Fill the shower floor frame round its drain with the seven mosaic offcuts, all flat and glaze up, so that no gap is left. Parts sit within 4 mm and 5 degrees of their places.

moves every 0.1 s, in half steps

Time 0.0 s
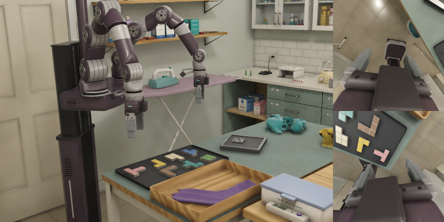C515 R467623624500600500476500403094e442511660 L537629770499600500476500403094e494518780

R498498501 L498498501
B501500496
B503500487
B506499475
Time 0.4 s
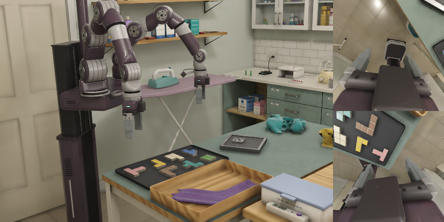C515 R464623622500600500473500404094e441511659 L539629766499600500474500404094e495518778

B509498462
B512498451
B515498441
B517497433
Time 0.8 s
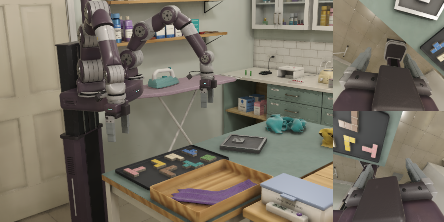C515 R449623613500600500458500409094e433511654 L545629744499600500459500409094e503519764

B517497428
B517497427
B518497426
B518497427
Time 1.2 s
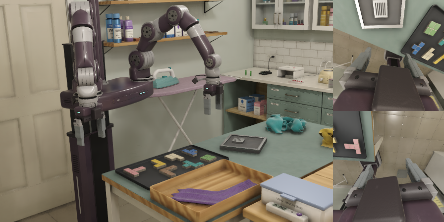C515 R424623605500600500439500421094e418511649 L548629710499600501439500421094e511518740

B517497432
B515497438
B513498447
B511498457
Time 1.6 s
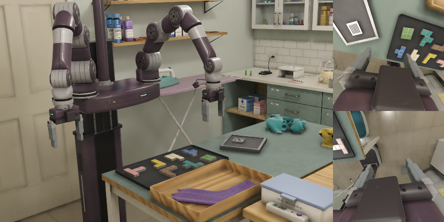C515 R404623602500600500426500433094e405511647 L545629684499600501426500433094e514518718

B507499469
B504500481
hold
hold
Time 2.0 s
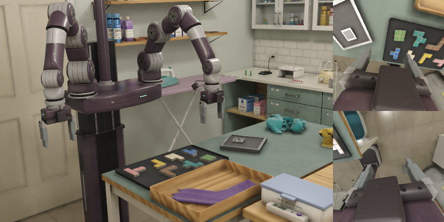C515 R399623603500600500423500437094e401511647 L543629677499600501423500436094e514518711

hold
hold
hold
L486504495500500500491
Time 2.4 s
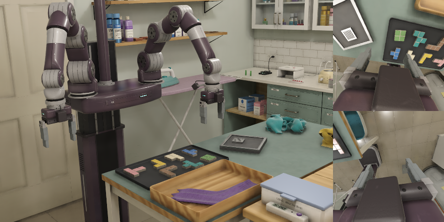C515 R399623603500600500423500437094e401511647 L543629677499600501423500436091e514518711

L469510488
L446518478
L426524467
L409532458
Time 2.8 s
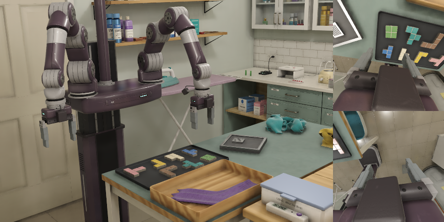C515 R399623603500600500423500437094e401511647 L530634671500600501423501436085e509520706

L398538453
L392538451
L390538449
L390540449497502502500
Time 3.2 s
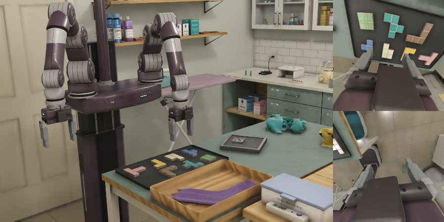C515 R399623603500600500423500437094e401511647 L506643660500600502423501436085e497525696

L389540450
L390538452
L392538451
L390536449
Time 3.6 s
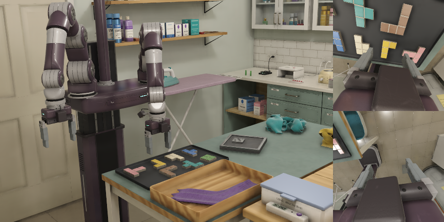C515 R399623603500600500423500437094e401511647 L482652649500600501423501437085e482534687

L393532450
L408528459
L426522467
L450518480
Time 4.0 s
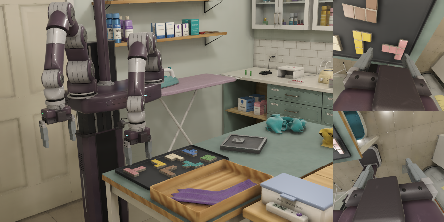C515 R399623603500600500423500437094e401511647 L464658641500600501422501437085e470544682

L471514487
L485508493
L494502499497500500500
hold
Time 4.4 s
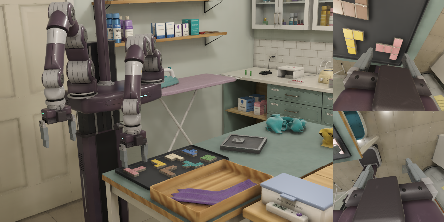C515 R399623603500600500423500437094e401511647 L461660639500600500422500437085e467547681

hold
L502498503
hold
L502498503
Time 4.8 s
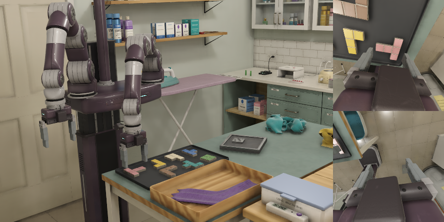C515 R399623603500600500423500437094e401511647 L461660639500600500422500437085e467547681

L504496505
hold
hold
hold
L498508504
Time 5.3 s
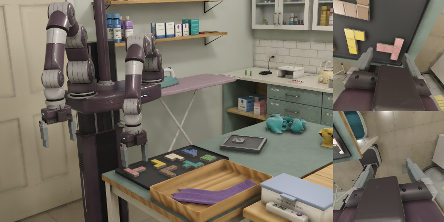C515 R399623603500600500423500437094e401511647 L461660639500600500422500437085e467546681

L499516506
L501522504
L501524504
L500518503
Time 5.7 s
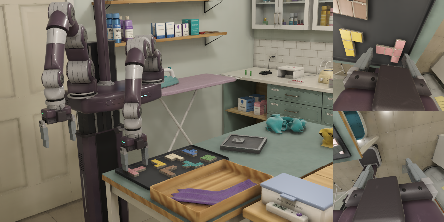C515 R399623603500600500423500437094e401511647 L461665640500600500422500437085e467550680

L500512503
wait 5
L500498503
hold
L498498501
